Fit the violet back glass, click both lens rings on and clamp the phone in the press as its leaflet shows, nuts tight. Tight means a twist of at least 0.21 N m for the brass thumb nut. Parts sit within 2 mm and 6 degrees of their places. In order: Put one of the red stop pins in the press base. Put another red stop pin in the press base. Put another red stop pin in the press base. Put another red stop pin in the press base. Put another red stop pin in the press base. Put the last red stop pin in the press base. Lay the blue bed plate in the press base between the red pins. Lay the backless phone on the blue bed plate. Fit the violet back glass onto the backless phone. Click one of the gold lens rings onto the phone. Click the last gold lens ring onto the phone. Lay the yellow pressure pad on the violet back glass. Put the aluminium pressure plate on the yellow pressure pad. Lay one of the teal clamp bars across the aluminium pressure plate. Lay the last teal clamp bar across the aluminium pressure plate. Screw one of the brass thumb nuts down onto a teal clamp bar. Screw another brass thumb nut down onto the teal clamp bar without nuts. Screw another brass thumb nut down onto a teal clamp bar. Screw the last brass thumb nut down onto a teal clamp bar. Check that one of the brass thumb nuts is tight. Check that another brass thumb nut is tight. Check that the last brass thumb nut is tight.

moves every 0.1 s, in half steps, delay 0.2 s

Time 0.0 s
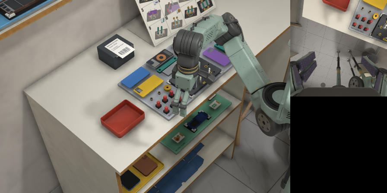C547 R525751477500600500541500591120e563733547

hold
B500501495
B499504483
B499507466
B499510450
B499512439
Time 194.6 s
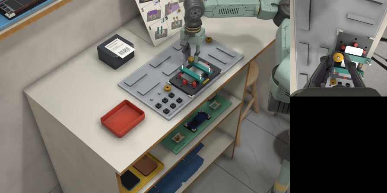C547 R536786570500600500582500442028e626737572

R500500500500578500500
R500500500500550500500
hold
R500500500500504500500
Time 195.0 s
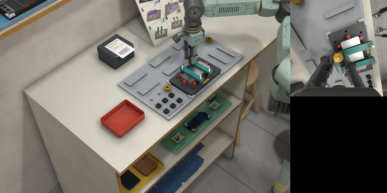C547 R536786570500600500536500407027e626731570

hold
hold
R501500502500500500510
R501500502500500500508
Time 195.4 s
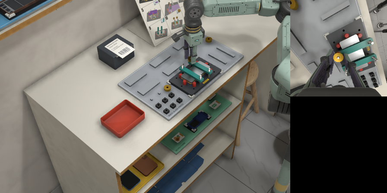C547 R536786570500600500534500406027e626731570

hold
hold
R499498498
R499496498e498490496
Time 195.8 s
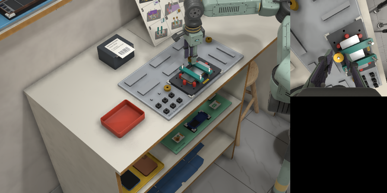C547 R536786570500600500534500406036e626731570

R499490498
R500482500
R497478497500498500506
R482480479500484500500
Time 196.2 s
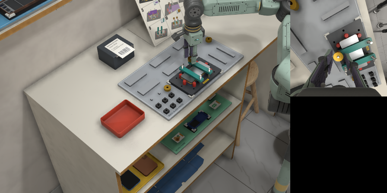C547 R536785570500600500534500406036e626729570

R464486459500468500500
R448492442500454500500
R438498429500446500500e429502508
R436506425500444500500e424504505
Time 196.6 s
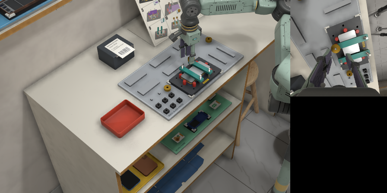C547 R530781562500600500552500415042e619729571

R437514427500444500500e421510504
R439522433500448500500e425518505
R445530439498452501500e431520502
R458536451498462501500
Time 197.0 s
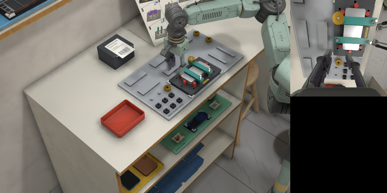C547 R518783549500600500578500438042e607730571

R473540468500476500500
R487532486501490502500
R496526495
hold
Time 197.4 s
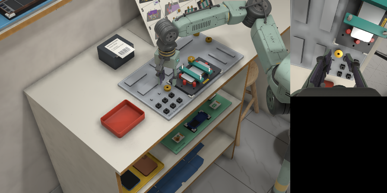C547 R510791540501600500591500459042e594735572

R503504501
hold
R500500500
hold
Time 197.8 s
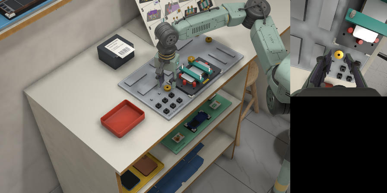C547 R510793540500600500591500459042e595736572

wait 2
R500512500
R500524500
R500524500
R500516500
hold
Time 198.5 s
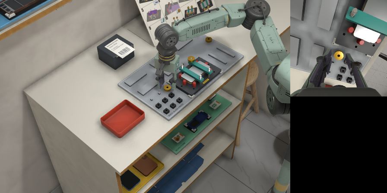C547 R510796540500600500591500459042e594738573

hold
R500500500500500500480
hold
hold
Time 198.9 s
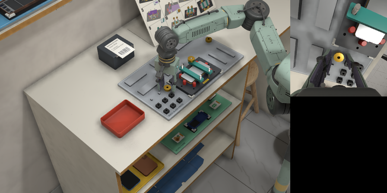C547 R510797540500600500591500459042e594738573

hold
hold
hold
hold
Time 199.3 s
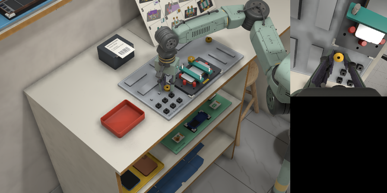C547 R510797540500600500591500459028e594738573

hold
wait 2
R500492500
R500482500500496500500
R504462500500480500500
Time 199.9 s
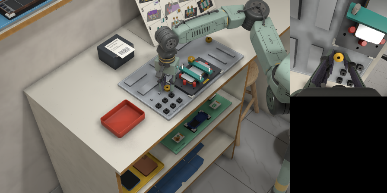C547 R510797540500600500591500459027e594738573

R510448502499462498500e507484497
R516446502499440498500e510490498
R519458503499424498500e512504503
R521468502500414500500e511514506
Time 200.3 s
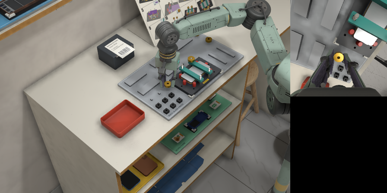C547 R512789540500600500597500477027e596736572

R521474502500412500500e509512505
R521478502500412500500e509514505
R521480502499412498500e515492500
R519486503499414498500e517490499
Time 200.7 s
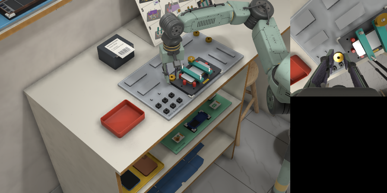C547 R515782540500600500596500530027e598738573

R521488502502412499500e516500502
R521490502500412500500e520494500
R521490502500412500500e520496500
R521492502500414500500e521488497
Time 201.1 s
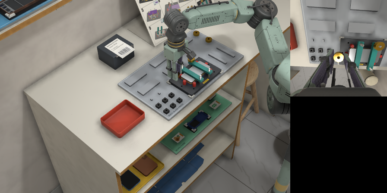C547 R520779541500600500552500585027e602737573

R521494502500412500500e522494499
R519496503499414498500e520496500
R521498502499412498500e520498500
R521498502500412500500e521504502
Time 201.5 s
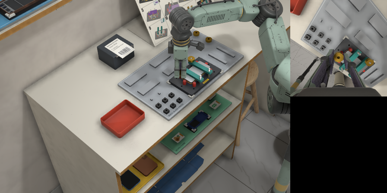C547 R524777541500600500493500600027e607736573

R521498502500414500500e522496499
R519500503500412500500e518504501
R521500502499412498500e522498499
R521500502499412498500e522500499
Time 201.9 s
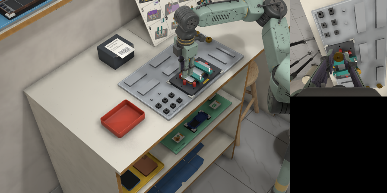C547 R528777541500600500441500581027e610736574

R521500502500412500500e525494498
R521500502500412500500e523498498
R521500502500414500500e518506501
R521500502500414500500e522504499
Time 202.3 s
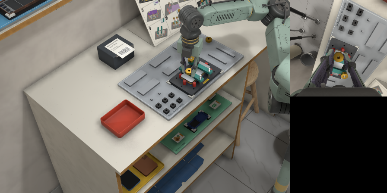C547 R533777542500600500403500522027e616736573

R519498503500412500500e519502498
R521498502499414498500e520494496
R521500502499412498500e521500497
R521502502500412500500e524496496
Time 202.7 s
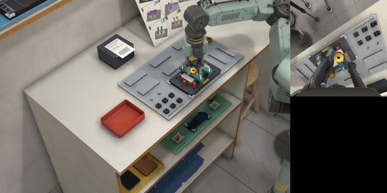C547 R536777542500600500405500468027e619736573

R521502502500412500500e523504498
R521504502500414500500e524498496
R519510503499420498500e518512501
R512516501499448498500e511518504
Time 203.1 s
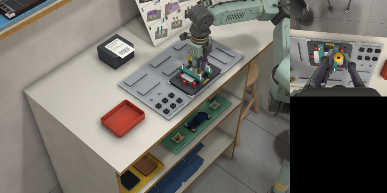C547 R541777543500600500443500418027e624736573

R504518500500480500500e504518505
R500512500e501506502
hold
hold
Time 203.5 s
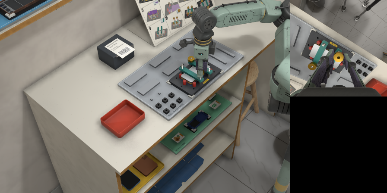C547 R543781543500600500478500402027e626739573

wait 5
R502502499
R502506499
R502510499
R500512500
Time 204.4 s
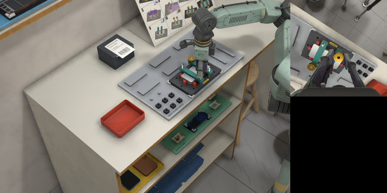C547 R543781543500600500478500402027e626739573

R500510500
R500510500
R500510500
R500508500
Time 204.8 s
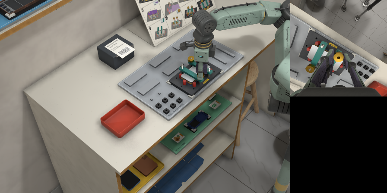C547 R544783543500600500478500402027e627741573

hold
hold
R500500500500546500500e508476492
R498500501500592500500e512454484
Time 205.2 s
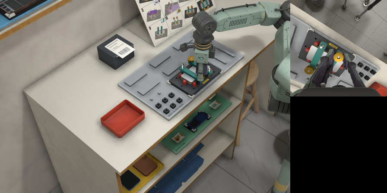C547 R544785543500600500478500402027e627742574

R498500501500614500500
R498500501500616500500e514446478
R498500501501618502500e508470488
R498500501501614502500e502488495
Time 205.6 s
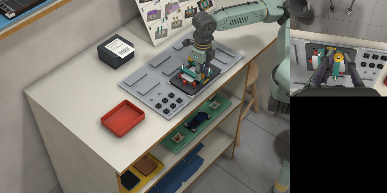C547 R544785543500600500433500426027e629735571

R498500501500614500500e498500501
R498500501500614500500e496504502
R498500501500616500500e500500500
R498500501500616500500e496504502
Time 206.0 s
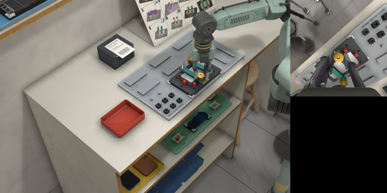C547 R544785543500600500400500501027e630730569

R498500501502616499500e498500501
R498500501502616499500e499502503
R498500501502616499500e499492498
R498500501501616502500e501496497
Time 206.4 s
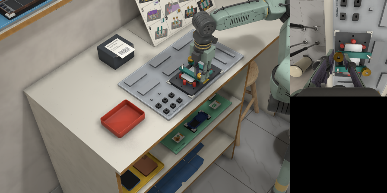C547 R543785543500600500441500581027e629731570

R500500500501618502500e499500498
R500500500500616500500e502498499
R500500500502616499500e499504503
R500500500502616499500e498500501
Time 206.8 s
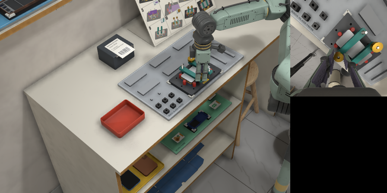C547 R543785543500600500510500600027e630730569

R500500500502614499500e498500501
R500500500502614499500e499502503
R500500500502616499500e500498500
R500500500502618499500e496502502
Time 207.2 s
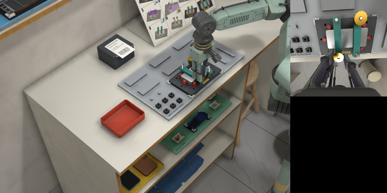C547 R543785543500600500586500552027e630731570

R500500500502614499500
R500500500502614499500e497496499
R500500500502616499500
R500500500502606499500
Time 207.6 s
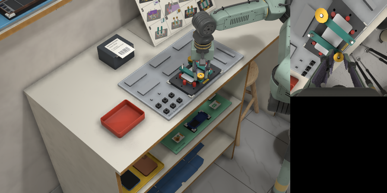C547 R544785543500600500598500481027e630730569

R500500500502570499500
R500500500500530500500
hold
hold
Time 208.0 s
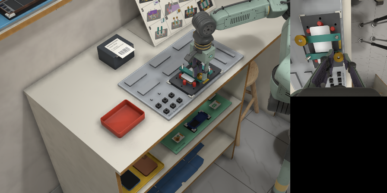C547 R544785543500600500561500421027e631726567

R500500500500450500510
R499500498500400500508
R500500500498378501500
R500502500500376500500e486558522
